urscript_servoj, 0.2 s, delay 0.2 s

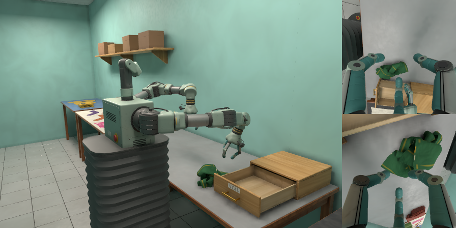R joints 90 23 -105 57 -92 97 45, 584 -147 141, -23 25 -94, -67 66 34, 47, tips 0 -32 147, 28 16 147, -27 16 147. L joints 104 27 -95 98 -113 109 77, 501 107 279, 1 0 -100, 74 67 0, 73, tips 0 45 147, 39 -22 147, -39 -22 147. Torso joints 410. Base. Camera -449 -1204 691, 51 84 -20, 85 -52 -3
servoj([1.5646, 0.3969, -1.8299, 0.9927, -1.6005, 1.6921, 0.7821]) # right
rq_move(171) # right
set_thumb([0.000, -0.032, 0.147]) # right
set_index([0.028, 0.016, 0.147]) # right
set_middle([-0.027, 0.016, 0.147]) # right
servoj([1.8144, 0.4773, -1.6599, 1.7036, -1.9721, 1.8974, 1.3376]) # left
rq_move(124) # left
set_thumb([0.000, 0.045, 0.147]) # left
set_index([0.039, -0.022, 0.147]) # left
set_middle([-0.039, -0.022, 0.147]) # left
set_torso([0.410])
set_base([0.000, 0.000, 0.0000])

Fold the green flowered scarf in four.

servoj([1.5634, 0.3342, -1.8561, 1.0400, -1.7100, 1.5782, 1.2101]) # right
rq_move(170) # right
rq_move(123) # left
set_index([0.039, -0.023, 0.147]) # left
